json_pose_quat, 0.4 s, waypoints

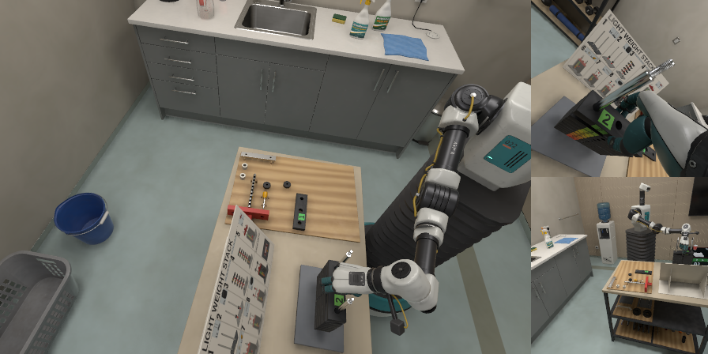R 657 -154 225, -8 -10 -99, 56 -83 3, 43, tips 15 18 124, 24 77 125, 6 77 126, -11 43 56, -22 41 51. Base. Camera 997 -204 1048, -48 -36 -80, -67 74 7
{"arm": {"position": [0.657, -0.154, 0.225], "rotation": [0.034, 0.955, 0.290, -0.054], "gripper": 0.043, "thumb": [0.015, 0.018, 0.124], "index": [0.024, 0.077, 0.125], "middle": [0.006, 0.077, 0.126], "ring": [-0.011, 0.043, 0.056], "little": [-0.022, 0.041, 0.051]}, "base": [0.000, 0.000, 0.000]}

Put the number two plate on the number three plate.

{"arm": {"position": [0.657, -0.153, 0.216], "rotation": [0.034, 0.955, 0.289, -0.054], "gripper": 0.029, "thumb": [0.017, 0.049, 0.116], "index": [0.022, 0.060, 0.122], "middle": [0.006, 0.060, 0.121]}}
